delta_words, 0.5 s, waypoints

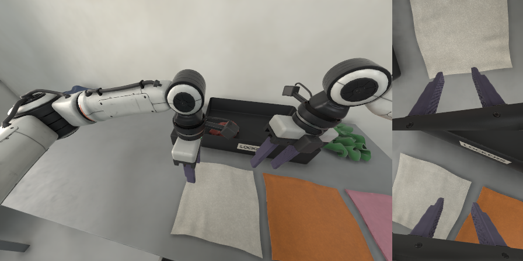R 208 341 222, -16 99 6, 99 16 3, 58. L -7 364 216, 3 100 2, -22 3 -98, 57. Base. Head 6 43. Camera 475, 0 68 73, 100 0 0

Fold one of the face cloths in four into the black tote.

R left 24 down 48 near 58 ccw 32 tipright 8 open 3 L left 7 down 39 near 26 tipnear 1 tipleft 1 open 3 B500500500 E501500
